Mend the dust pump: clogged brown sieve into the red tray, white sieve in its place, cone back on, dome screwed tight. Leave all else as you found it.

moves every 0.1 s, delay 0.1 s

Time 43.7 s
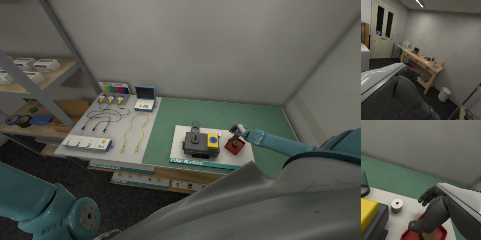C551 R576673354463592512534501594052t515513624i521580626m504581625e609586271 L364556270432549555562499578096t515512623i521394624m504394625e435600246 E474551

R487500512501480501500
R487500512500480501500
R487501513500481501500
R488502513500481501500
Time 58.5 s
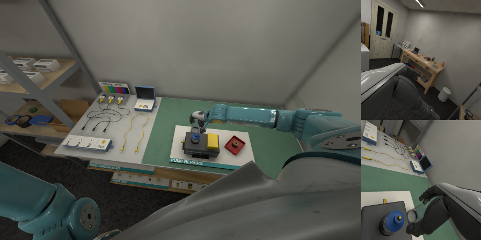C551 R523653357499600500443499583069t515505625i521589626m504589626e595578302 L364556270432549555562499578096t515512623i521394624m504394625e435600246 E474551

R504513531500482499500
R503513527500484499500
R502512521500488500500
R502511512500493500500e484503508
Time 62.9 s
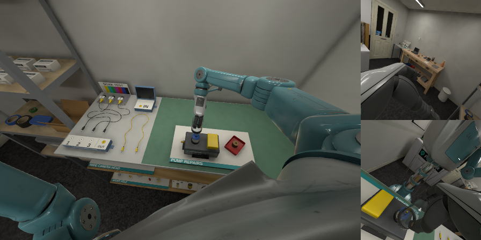C551 R523633349499600500480500402048t515514624i522577625m504578625e568567322 L364556270432549555562499578096t515512623i521394624m504394625e435600246 E474551

R499498487500470499500
R499500490500476499500
R499502494500484500500
R499504497500492500500
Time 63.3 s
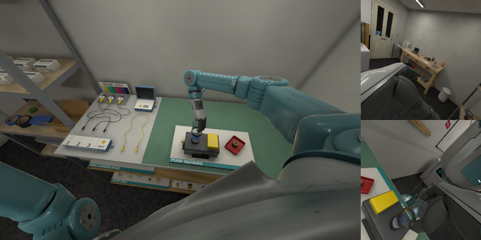C551 R522633344500600500519500402048t515514624i522577625m504578625e563567323 L364556270432549555562499578096t515512623i521394624m504394625e435600246 E474551

R500504498500497500500
R500503499
hold
hold
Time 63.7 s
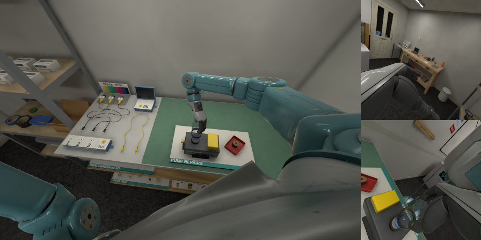C551 R522634344500600500524500403048t515514624i522577625m504578625e562567323 L364556270432549555562499578096t515512623i521394624m504394625e435600246 E474551

hold
R501510501
R501522502
R500531501e487510498
R500533500
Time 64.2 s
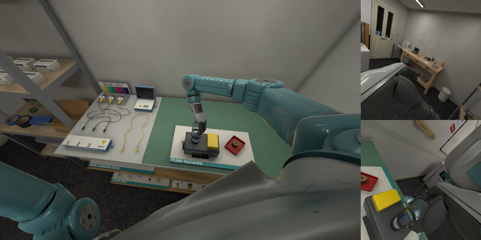C551 R522638344500600500524500403048t515514624i522577625m504578625e561569323 L364556270432549555562499578096t515512623i521394624m504394625e435600246 E474551

R500528500
R500520500
R500513500
R500508500
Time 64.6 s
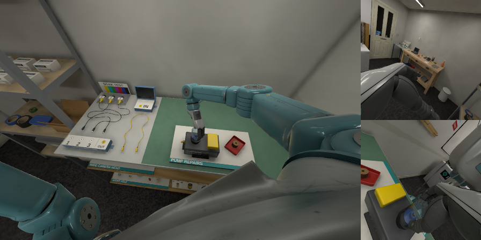C551 R522650344500600500524500403048t515514624i522577625m504578625e555573321 L364556270432549555562499578096t515512623i521394624m504394625e435600246 E474551

R500504500
R500501500
R500500500
hold
hold
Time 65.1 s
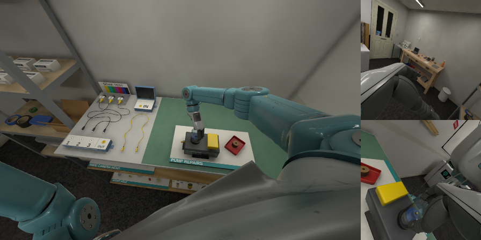C551 R522652344500600500524500403048t515514624i522577625m504578625e554574321 L364556270432549555562499578096t515512623i521394624m504394625e435600246 E474551

R499500500500515500500t502532492i499480495m501488497
R498500499500532500500t503539489i499475494m501486497
R498501499500546500500t503540488i498474493m501485497
R499501499500554500500e544502492
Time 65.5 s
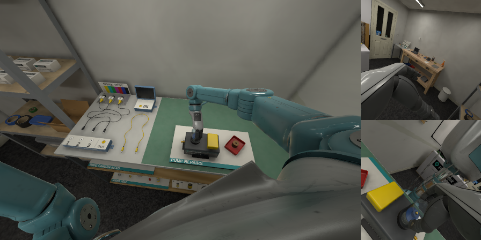C551 R522652344500600500495500400047t516515624i522576625m505578625e557575320 L364556270432549555562499578096t515512623i521394624m504394625e435600246 E474551

R499501500501558501500
R499501500501558501500
R499501500500558500500
R499501501500558500500e548492479
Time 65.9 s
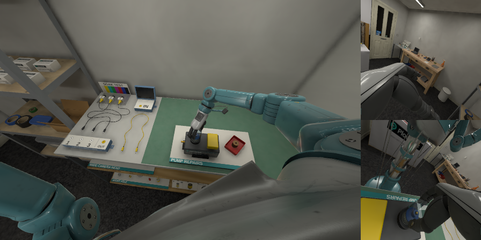C551 R522652344500600500424501435047t516515624i521576625m505578625e577575315 L364555270432549555562499578096t515512623i521394624m504394625e435600246 E474551

R499501501500552500500
R500501501501546500500
R500501501501542500500
R501501501500538500500
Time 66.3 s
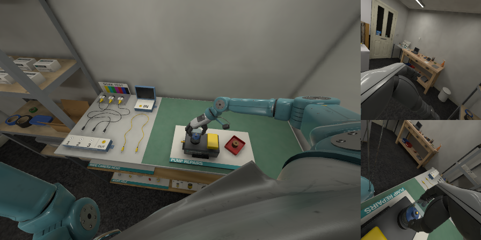C551 R521652343501600500400501502047t516515624i521576625m505578625e594572308 L364556270432549555562499578096t515512623i521394624m504394625e435600246 E474551

R501501501500534500500e512503488
R500501500500533500500e510516481
R499501500500537500500e506530472
R500502500500542500500e499539467
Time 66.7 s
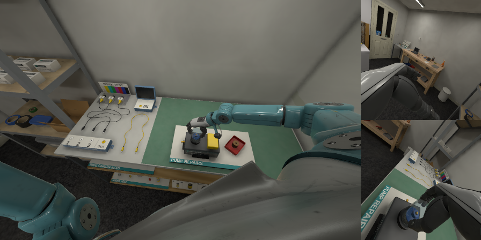C551 R521652343500600500413500549047t516515624i521576625m505578625e599573302 L364556270432549555562499578096t515512623i521394624m504394625e435600246 E474551

R501502501500548500500
R501501501500554499500
R501501501500558499500
R501501501500559499500
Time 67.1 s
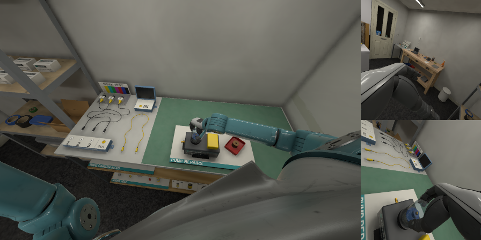C551 R521652344500600500465500594047t516515624i521576625m505578625e596589290 L364556270432549555562499578096t515512623i521394624m504394625e435600246 E474551

R502501501500559499500
R502501500500559499500
R501501499500556499500t500527494i500483496m500490497e440522496
R501501499500549499500t499507500i500496500m500498500
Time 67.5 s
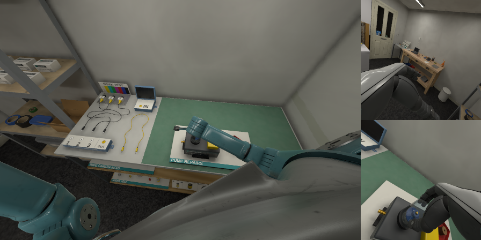C551 R521652345499600500546500589047t517515624i521576625m505578625e575606282 L364556270432549555562499578096t515512623i521394624m504394625e435600246 E474551

R500501498499538499500t499499500i500501500m500501500
R500501498499521500500t499499500i499501500m500502500
Rt499499500i499502500m500502500
Rt499498500i499502500m500502500
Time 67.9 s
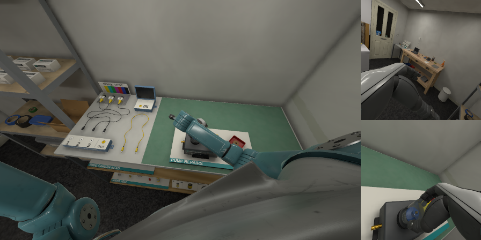C551 R521652344500600500581500559052t517513625i521579626m505580625e557609282 L364556270432549555562499578096t515512623i521394624m504394625e435600246 E474551

Rt499493499i500506500m500506500
Ri500508500m500507500
Rt499497500m500504500
R499500501i500501500m499500500
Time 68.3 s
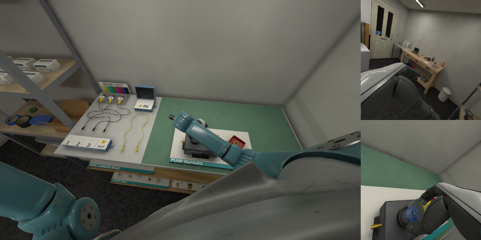C551 R521652344500600500580500560064t516507624i521586626m505586626e557609282 L364556270432549555562499578096t515512623i521394624m504394625e435600246 E474551

Ri500498500
R499500501t499502500m500499500
hold
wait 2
R500500500500485500500
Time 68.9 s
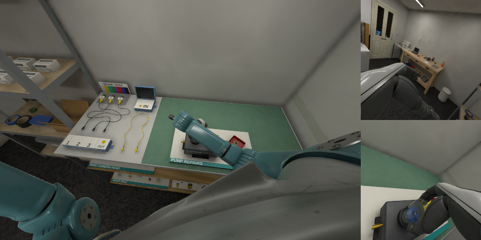C551 R521652344500600500580500560062t515509624i521585626m504585626e557609283 L364556270432549555562499578096t515512623i521394624m504394625e435600246 E474551

R500500500500468500500e536495499
R501500499500454500500
R500500499500446500500
R500500499500442500500e562473508
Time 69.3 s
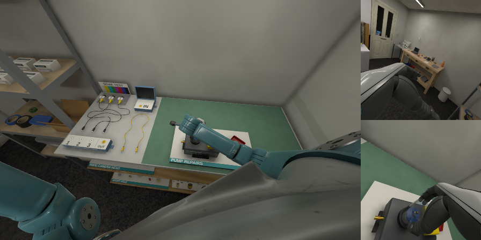C551 R521653345500600500552500586061t515509624i521585626m504585626e569607282 L364556270432549555562499578096t515512623i521394624m504394625e435600246 E474551

R500500499500441501500
R500500499500441501500
R500500499499442501500
R500499500499446501500
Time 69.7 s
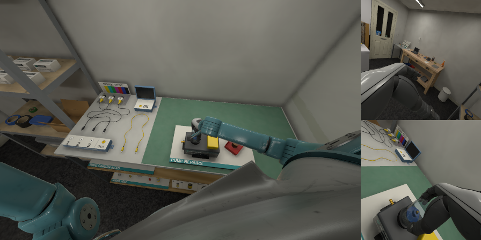C551 R521653344501600500471500596061t515509624i521585626m504585626e592594287 L364556270432549555562499578096t515512623i521394624m504394625e435600246 E474551

R501499500499451501500e515457531
R501499501500456501500
R502499503500461501500
R502499502500464501500
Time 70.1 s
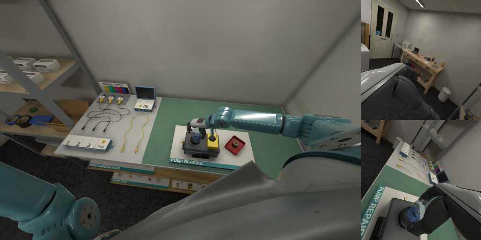C551 R521653343501600500415501553061t515509624i521585626m504585626e599578298 L364556270432549555562499578096t515512623i521394624m504394625e435600246 E474551

R501499502500464501500
R500499501499460500500
R499499500499456501500
R499499500500451501500
